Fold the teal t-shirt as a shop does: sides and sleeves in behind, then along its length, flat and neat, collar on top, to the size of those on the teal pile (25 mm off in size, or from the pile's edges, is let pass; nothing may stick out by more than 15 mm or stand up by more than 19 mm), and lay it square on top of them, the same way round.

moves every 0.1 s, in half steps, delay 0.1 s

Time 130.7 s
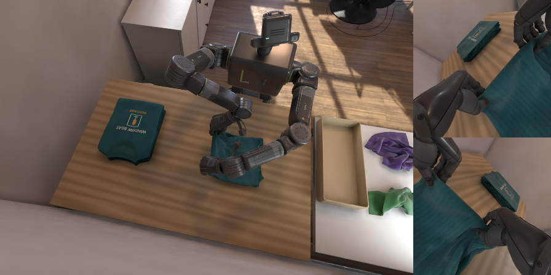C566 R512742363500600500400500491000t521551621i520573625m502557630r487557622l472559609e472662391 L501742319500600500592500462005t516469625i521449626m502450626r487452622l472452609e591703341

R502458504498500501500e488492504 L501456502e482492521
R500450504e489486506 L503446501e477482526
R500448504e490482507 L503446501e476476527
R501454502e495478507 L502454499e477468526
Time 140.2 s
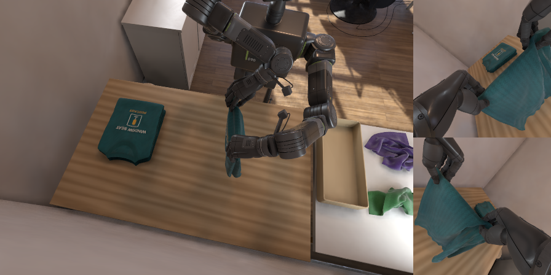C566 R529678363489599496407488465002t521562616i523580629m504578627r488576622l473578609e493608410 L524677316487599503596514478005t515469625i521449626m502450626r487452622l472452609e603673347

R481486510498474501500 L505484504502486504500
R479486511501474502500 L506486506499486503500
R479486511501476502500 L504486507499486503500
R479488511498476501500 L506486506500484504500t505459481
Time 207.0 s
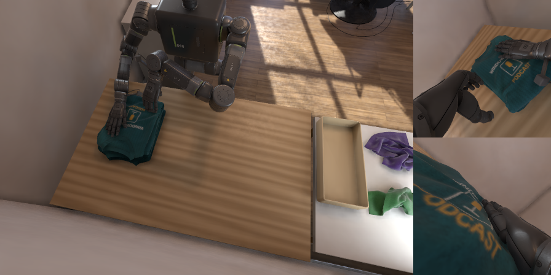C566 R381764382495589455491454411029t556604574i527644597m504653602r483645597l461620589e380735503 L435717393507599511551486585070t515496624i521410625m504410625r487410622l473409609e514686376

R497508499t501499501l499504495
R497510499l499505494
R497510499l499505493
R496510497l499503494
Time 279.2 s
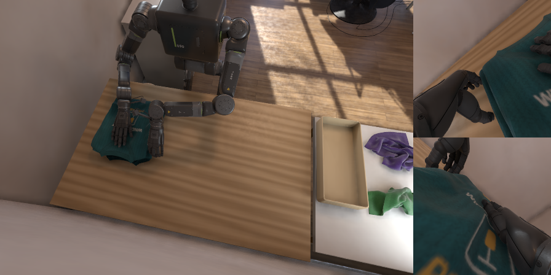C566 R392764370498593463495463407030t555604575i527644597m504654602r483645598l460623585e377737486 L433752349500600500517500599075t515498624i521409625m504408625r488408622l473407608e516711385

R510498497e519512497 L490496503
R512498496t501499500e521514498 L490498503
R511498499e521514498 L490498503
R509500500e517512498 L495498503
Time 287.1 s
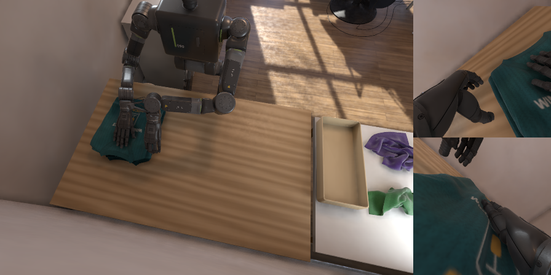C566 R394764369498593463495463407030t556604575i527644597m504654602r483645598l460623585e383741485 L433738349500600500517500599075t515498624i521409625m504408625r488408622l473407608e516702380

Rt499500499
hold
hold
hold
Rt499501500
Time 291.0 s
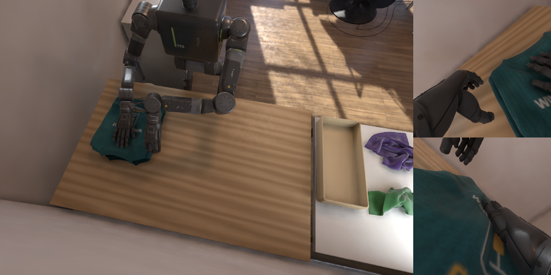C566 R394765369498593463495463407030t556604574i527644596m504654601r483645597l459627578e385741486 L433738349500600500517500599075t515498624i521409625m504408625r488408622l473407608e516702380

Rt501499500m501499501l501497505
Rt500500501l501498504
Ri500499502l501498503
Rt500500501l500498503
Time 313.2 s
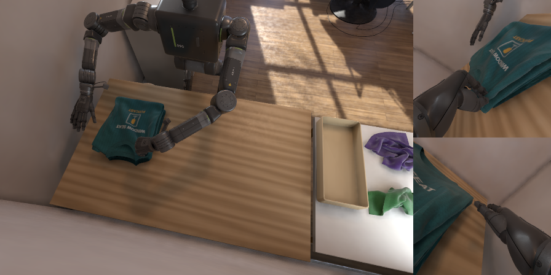C566 R343750386493595470481469407040t574582589i525632609m504643612r483641602l461622587e350697500 L425742342488599503597512481000t516463625i522448626m505448626r488453622l473451609e516696378

Rt443433518m500480506r503476513l509487511
Rt463466502m500488502r501485506
Rt488486497l503495504
Rt493499499i501500500m500495500r500496501l501497502
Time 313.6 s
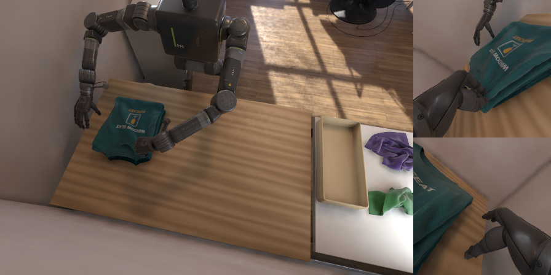C566 R343750386493595470481469407096t522493625i521603625m504610625r487610621l471607600e350697500 L425742342488599503597512481000t516463625i522448626m505448626r488453622l473451609e516696378

R504488498502504499500t494507500i501495500m500492500r500492500l501494503
R503476494505508497500t496514501i500490500m500488500r500488500l501491505
R503468489506512499500t499513500i500493499m500488500r500488500
R502464487506516499500t500511500i500496498m500488500r500488500e500514479
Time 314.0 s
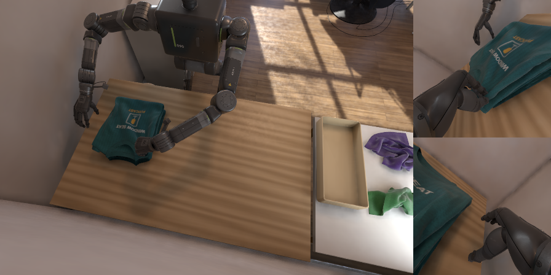C566 R343748385494596472478471407085t515498625i521596627m504600625r487600622l472600604e350697499 L425741342488599503597512481000t516463625i522448626m505448626r488453622l473451609e516696378

R503462485508518498500t500511500i500494499m500488500r500488500l500494503e499516473
R504464482510518497500t500514500i500489500m500488500r500488500l500490503e499516464
R504472482510520497500t500512500i500488500m500488500r500488500l500489502
R506480481507522496500t500510500i500488500m500488500r500488500l500489501
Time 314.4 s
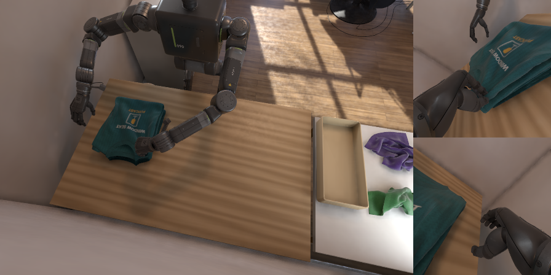C566 R343741382492597479466477409058t515513625i521586625m504584625r487584622l472591609e350700493 L425741342488599503597512481000t516463625i522448626m505448626r488453622l473451609e516696378

R508484480505524497500t500502500i500489500m500490500r500493500l500489500
R509486479505526497500t500502500i500495500m500495500r500495500l500490500
R510488477506526494500t500502500i500496500m500497500r500497500l500496500
R512488476506528494500t500505499l500497500
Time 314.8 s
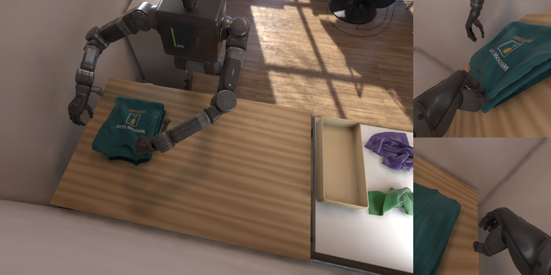C566 R344738378491599485450483415037t515520625i521573625m504572625r487573622l472576609e352707484 L425742342488599503597512481000t516463625i522448626m505448626r488453622l473451609e516696378

R512488476505528497500t499500500i500499500l500500499
R515490476505528497500t499500500i500499500l500499500
R515492476506530494500l500499500
R514494475506530494500t500501500
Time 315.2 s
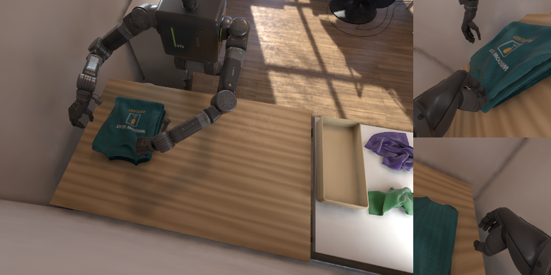C566 R347736373493599491433489427033t515523624i521571625m504570625r487571622l472574609e355712470 L425742342488599503597512481000t516463625i522448626m505448626r488453622l473451609e516696378

R514496475506530494500e515500438
R513496477506530494500e509488443
R511496478503530494500e507484449
R513498477503528494500e509484452
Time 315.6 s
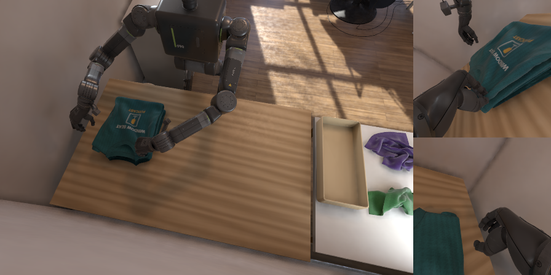C566 R349735367496600497417495444032t515523624i521570625m504570625r487571622l472573609e359713457 L425742341488599503597512481000t516463625i522448626m505448626r488453622l473451609e516696378

R514502479503526494500e509482457
R514502479502526495500e510482459
R510504481502526495500e509482461
R511504483502524495500e510482463
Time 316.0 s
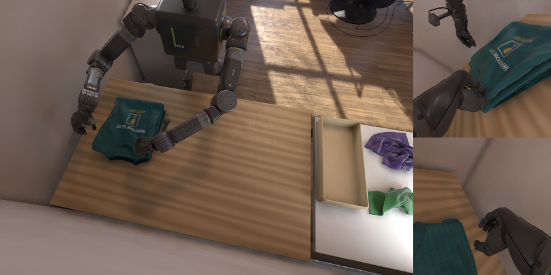C566 R352736362501600499407500462032t515523624i521570625m504570625r487571622l472573609e360709447 L425741341488599503597512481000t516463625i522448626m505448626r488453622l473451609e516696378

R509504484502524495500e509482466
R510506485502522495500e510482468
R509506486502520495500e509484470
R509504486502518495500e511488474
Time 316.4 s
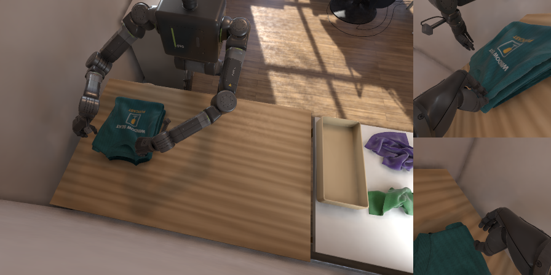C566 R353738358505600501402505479032t515523624i521570625m504570625r487571622l472573609e362705440 L425742342488599503597512481000t516463625i522448626m505448626r488453622l473451609e516696378

R510504488502516495500e512490476
R509504491501514497500e511490478
R506502494501510497500
hold
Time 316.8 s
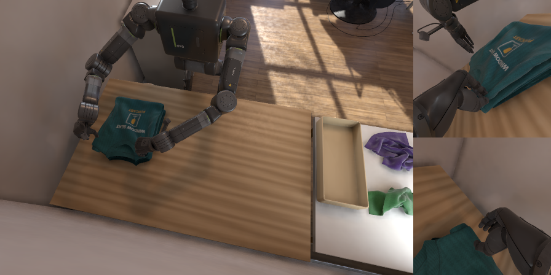C566 R355740355509600501401509493032t515523624i521570625m504570625r487571622l472573609e365703434 L425741341488599503597512481000t516463625i522448626m505448626r488453622l473451609e516696378

hold
hold
R503502501
R503506501e497496499
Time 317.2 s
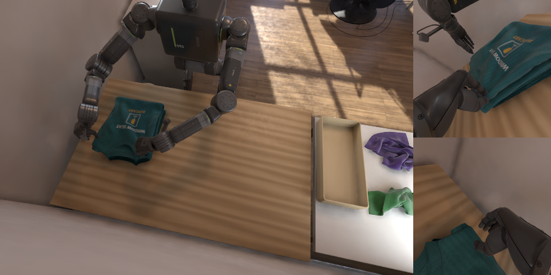C566 R355740355509600501401510494032t515523624i521570625m504570625r487571622l472573609e365703434 L425742342488599503597512481000t516463625i522448626m505448626r488453622l473451609e516696378

R503512501e493492504
R501512502e495494503
R502514504e496496502
R504516503e496496502
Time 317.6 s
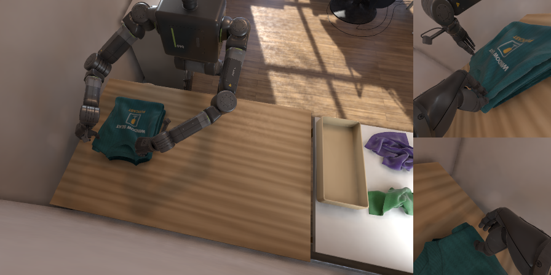C566 R355743355509600501401509494032t515523624i521570625m504570625r487571622l472573609e364702434 L425741342488599503597512481000t516463625i522448626m505448626r488453622l473451609e516696378

R503514501e498496501
R503512501e498496501
R503512501e498496501
R501510502e497496499
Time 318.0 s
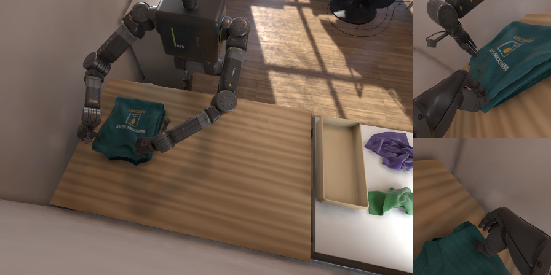C566 R355747355509600501401510494032t515523624i521570625m504570625r487571622l472573609e363701435 L425742341488599503597512481000t516463625i522448626m505448626r488453622l473451609e516696378

R501504502e498496501
hold
hold
Rt501500500
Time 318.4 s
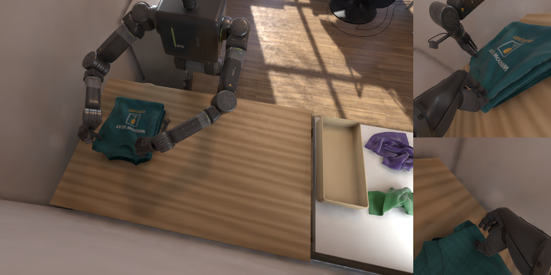C566 R355748355509600501401510493032t515523624i521570625m504570625r487571622l472573609e363700435 L425741342488599503597512481000t516463625i522448626m505448626r488453621l473451609e516696378

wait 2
Rt500503500i500497500m500497500r500497500l500497500
R505496502t500505500i500495500m500495500r500495500l500495500e499494498
R507498501t500505500i500495500m500495500r500495500l500495500e496488497
R507498501t500505500i500495500m500495500r500495500l500495500e496488497
R508498502t500505500i500495500m500495500r500495500l500495500e497492499
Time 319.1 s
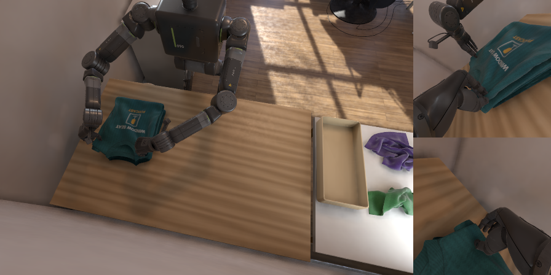C566 R356748355509600501401510494025t515526625i521566626m504566625r487567622l472569609e362699435 L425742342488599503597512481000t516463625i522448626m505448626r488453621l473451609e516696378

Rt501505500i500494500m500495500r500495500l501494500e497490499
R507498501t501505500i500494500m500495500r500495500l501494500
R507498501t500506500i500494500m500495500r500495500l500495500e498492496
R508498502t500506500i500494500m500494500r500495500l500495500e499494498
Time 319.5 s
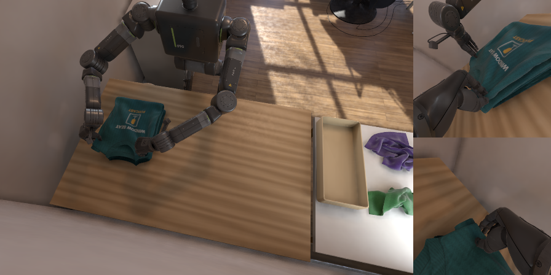C566 R357748355509600501401509494014t515531625i521560626m504560626r487561622l473562609e362697435 L425741341488599503597512481000t516463625i522448626m505448626r488453621l473451609e516696378

R505496502t500506500i500493500m500494500r500494500l500495500
Rt500507499i500493499m500494499r500494500l500495500
Rt500508499i500492498m500494499r500494500l500494500
Rt500506499i500493498m500494499r500494500l500494500
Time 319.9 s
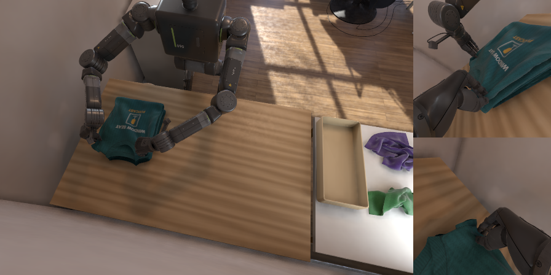C566 R357748355509600501401509494004t515535625i521554626m504554626r487554622l472555609e362696434 L425741342488599503597512481000t516463625i522448626m505448626r488453621l473451609e516696378

Rt500504499m500494500r500495500
Rt501513496i499494498m501497498
Rt503528490i498487495m501493496
Rt505540481i498480491m501490494
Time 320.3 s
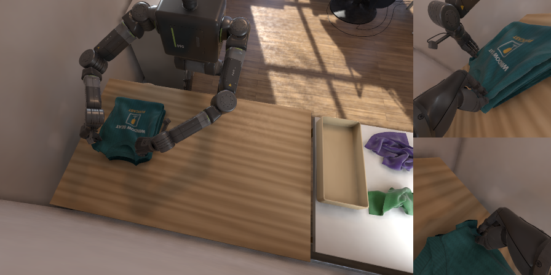C566 R357748355509600501401510494002t515534626i521552626m504551627r487548622l472550609e362696434 L425742342488599503597512481000t516463625i522448626m505448626r488453621l473451609e516696378

Rt505542478i498478489m501488493l500499500
Ri499477489
Rt506541479
hold
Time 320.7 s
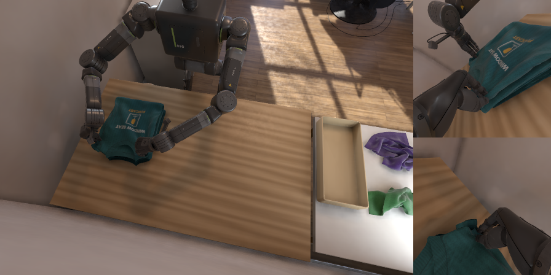C566 R357748355509600501401510494000t515537625i521552626m505552626r487547622l472549609e362696434 L425741342488599503597512481000t516463625i522448626m505448626r488453621l473451609e516696378

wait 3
R503494501
R504490503
R504486503
R502482504
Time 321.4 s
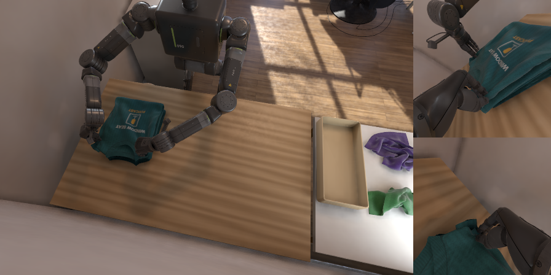C566 R358747355509600501401509493000t515537625i521552626m505552626r487547622l472549609e362696434 L425742342488599503597512481000t516463625i522448626m505448626r488453621l473451609e516696378

R502480504
R502482504
R504484503
R503486501
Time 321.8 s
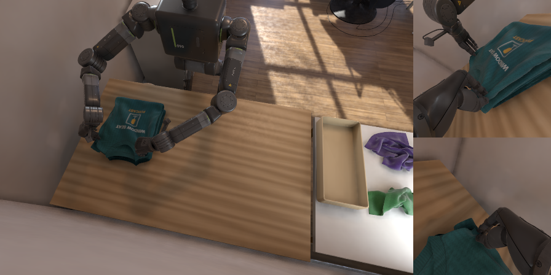C566 R358744356509600501401509494000t515537625i521552626m505552626r487547622l472549609e361694435 L425741342488599503597512481000t516463625i522448626m505448626r488453621l473451609e516696378

hold
hold
hold
R502496504
R502492504 L501494502
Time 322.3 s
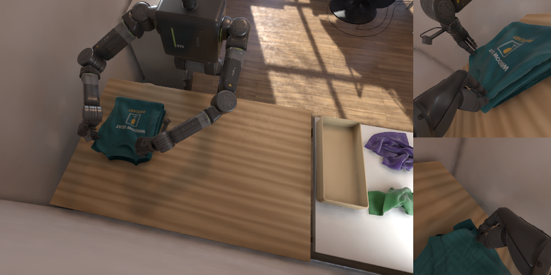C566 R358743356509600501401509494000t515537625i521552626m505552626r487547622l472549609e361694434 L425742341488599503597512481000t516463625i522448626m505448626r488453621l473451609e516696378

R502488504 L502488504
R502482504 L501482506
R500478504 L499480507
R501476506e492482502 L500478509e502486495
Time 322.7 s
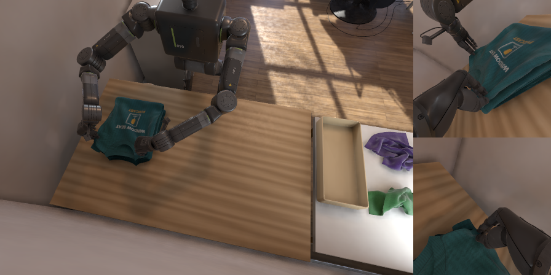C566 R358741356509600501401509494000t515537625i521552626m505552626r487547622l472549609e360693435 L425740342488599503597512481000t516463625i522448626m505448626r488453621l473451609e517695377

R503478510e490478503 L501478511
R502478512e489480508 L502478512
R503478514e491490509 L501482515
R503480514500498500500 L502484517
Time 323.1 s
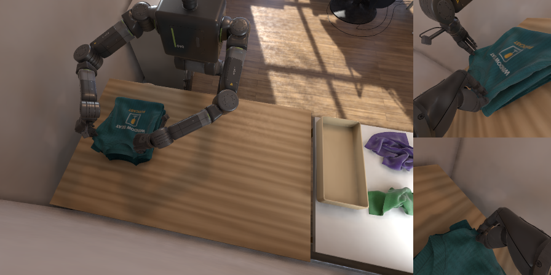C566 R357737358509600501401509494000t515537625i521552626m505552626r487547622l472549609e358689436 L424736344488599503597512481000t516463625i522448626m505448626r488453621l473451609e518693376

R504486516 L503486519
R505488518500496500500 L505486518
R506488520 L505488518
R506490520500498500500 L507492517
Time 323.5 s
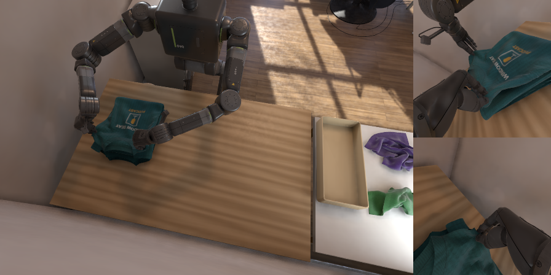C566 R358734361509600501401509492000t515537625i521552626m505552626r487547622l472549609e356688439 L425733347488599503597512481000t516463625i522448626m505448626r488453621l473451609e521693376

R507494517500498500500 L507494517
R506496511 L507496512
R503496505500498500500 L504496507
hold
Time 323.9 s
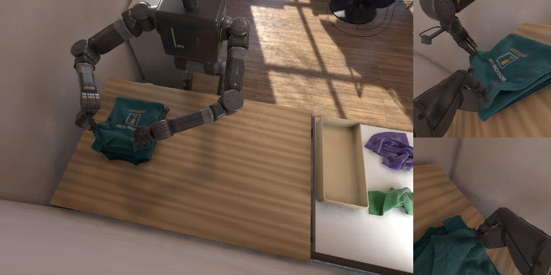C566 R359733364509600501401509490000t515537625i521552626m505552626r487547622l472549609e355688441 L425732350488599503597512481000t516463625i522448626m505448626r488453621l473451609e523693375

hold
hold
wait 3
R505500509 L502498504
R506504515 L502500508
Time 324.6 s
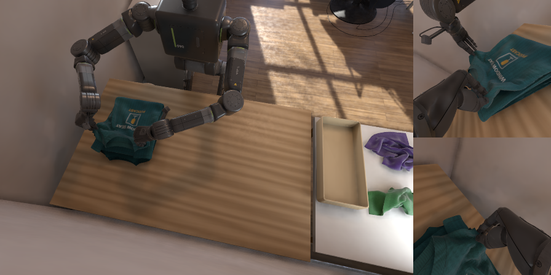C566 R359733364509600501401509490000t515537625i521552626m505552626r487547622l472549609e355688441 L425732350488599503597512481000t516463625i522448626m505448626r488453621l473451609e523693375

R506508520500498500500 L504502512
R507510521 L505502513
R507514521 L505500513
R507518517500498500500 L505500513
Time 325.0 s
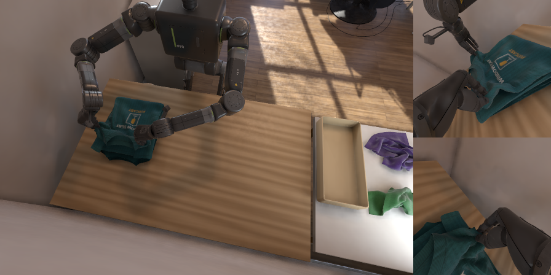C566 R359735368509600501401509489000t515537625i521552626m505552626r487547622l472549609e353689444 L425732353488599503597512481000t516463625i522448626m505448626r488453621l473451609e524694376

R507520514 L505502513
R507522512 L505502513
R506522511 L503502514
R505520509 L503500514
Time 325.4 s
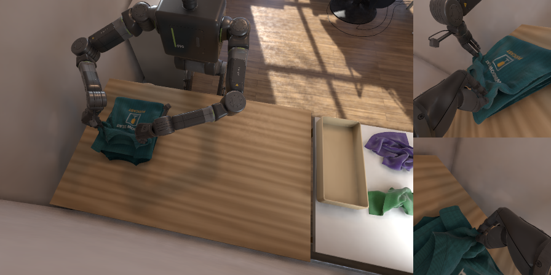C566 R360740371509600501401509488000t515537625i521552626m505552626r487547622l472549609e352690447 L426733355488599503597512481000t516463625i522448626m505448626r488453621l473451609e526694376

R504518507 L504500512
R504516503 L504500507
R503508501 L503500505
hold
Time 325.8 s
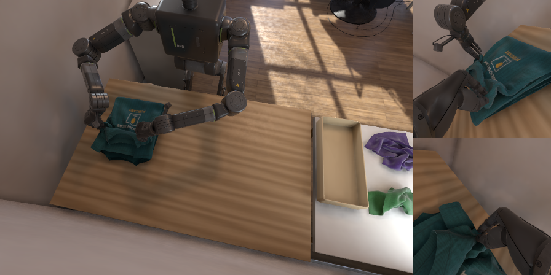C566 R361744372510600501401510488000t515537625i521552626m505552626r487547622l472549609e352692448 L426734357488599503597512481000t516463625i522448626m505448626r488453621l473451609e527695376

hold
L503496501
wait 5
Rt504537482i499481491m500490494r500502500l500502500
Rt502518492i500495497m499501498r499511501l499510501
Rt501496498i501511499m499511498r499515500l499518501
Rt500486499i501515500m500511499r500516500l500517500
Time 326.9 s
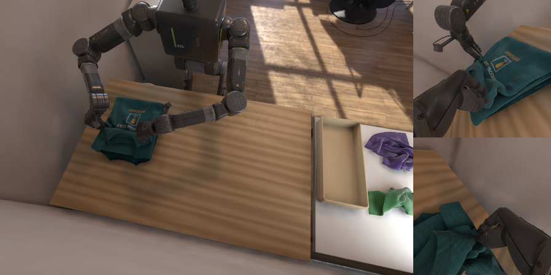C566 R361744371510600501401510488001t515538625i520553626m505554626r487550622l472551610e352692448 L426734357488599503597512481000t516463625i522448626m505448626r488453621l473451609e527695376

Rt500483500i500517499m500514499r501509499
Ri500510500m500509501r501509499l501507499
Rt500496500i500503499m500504500
Ri500499500r500504500
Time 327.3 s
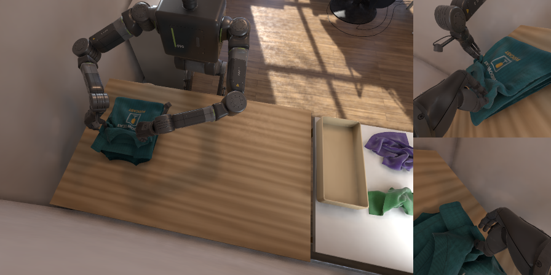C566 R361744371510600501401510488031t515524624i521571625m504569625r487566621l472569610e352692448 L426734357488599503597512481000t516463625i522448626m505448626r488453621l473451609e527695376

hold
hold
hold
Rt500501500
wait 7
R501488502t500496500i500503500m500503500r500503500l500504500
R501476502
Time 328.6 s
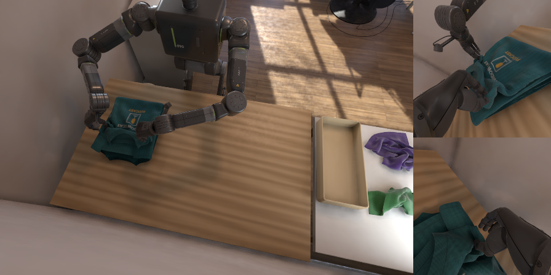C566 R361744372510600501401510488030t515525624i521570625m504569625r487570621l472571609e352692448 L426734357488599503597512481000t516463625i522448626m505448626r488453621l473451609e527695376

R502468499i500502500
R502466499
R502470499
R500476496501502502500
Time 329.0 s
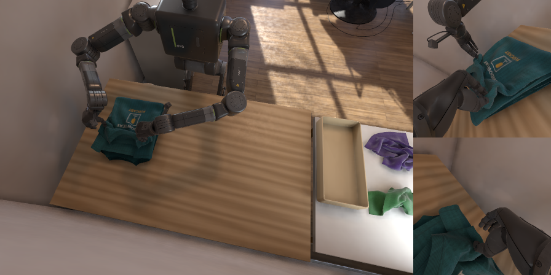C566 R361739371510600501401510488036t515521624i521572625m504572625r487573621l472575609e352690448 L426734357488599503597512481000t516463625i522448626m505448626r488453621l473451609e527695376

R501482486499502503500
R500486475500502504500
R497488465500502504500
R500490457498502505500
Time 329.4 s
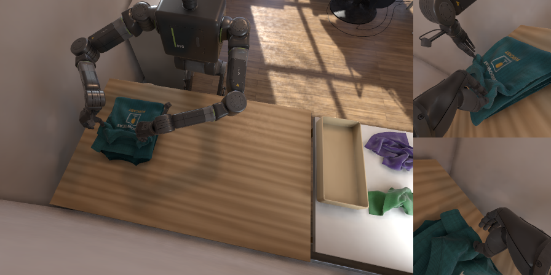C566 R360735368508600501401508489036t515521624i521572625m504572625r487573621l472575609e353689444 L426734357488599503597512481000t516463625i522448626m505448626r488453621l473451609e527695376

R501492454498504505500e521492459
R501494454498504505500e522484457
R501496459500504504500e524486460
R504500464500504504500
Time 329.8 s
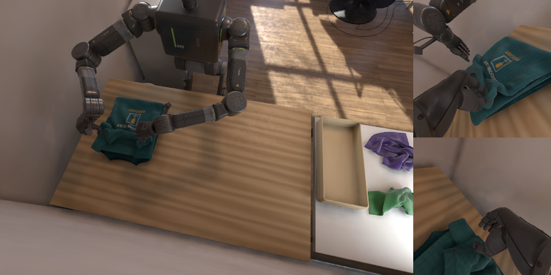C566 R359734358505600501400505492036t515521624i521572625m504572625r487573621l472575609e358687435 L426734357488599503597512481000t516463625i522448626m505448626r488453621l473451609e527695376

R506506468499506503500
R507510471499506503500
R507510474499504503500
R507512476497504504500
